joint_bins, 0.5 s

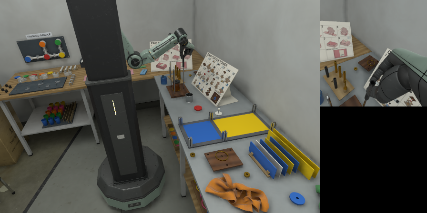R joints 91 19 99 35 -91 -15, 229 -545 307, 33 17 -93, 51 -86 3, 0, tips 20 44 148, 21 71 150, 8 55 76, -13 51 67. Torso joints 798. Base. Camera -1309 -132 885, 83 -11 -54, -17 -98 -7

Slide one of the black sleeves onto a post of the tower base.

128 116 86 131 172 96 0 128 128 128 128 128 128 128 128 128 128 128 128 128 128 128 128
